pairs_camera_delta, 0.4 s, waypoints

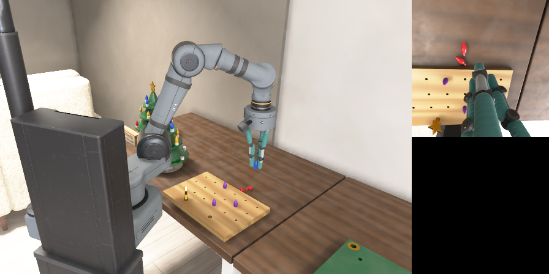R 175 88 1109, 1 91 41, 100 1 -3, 17. Base. Camera 664, 1 -91 -41

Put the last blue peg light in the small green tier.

position x=-116 y=-94 z=+40 rotation rx=-0.1 ry=-20.7 rz=-8.2 grip=-4 | base forward=+0 left=+0 turn_left=+0.0
